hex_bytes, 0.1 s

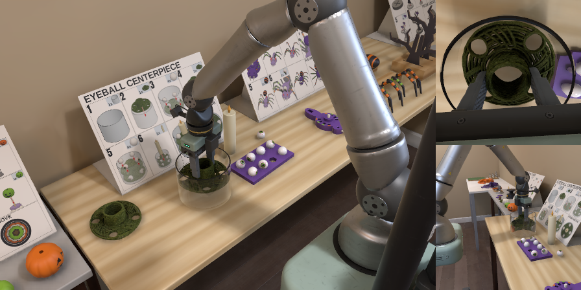R -64 693 837, 0 100 0, 59 0 81, 54. Base. Camera 788, -2 60 80, 100 4 0

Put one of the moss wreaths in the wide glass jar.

8038028AC800800800989800800800
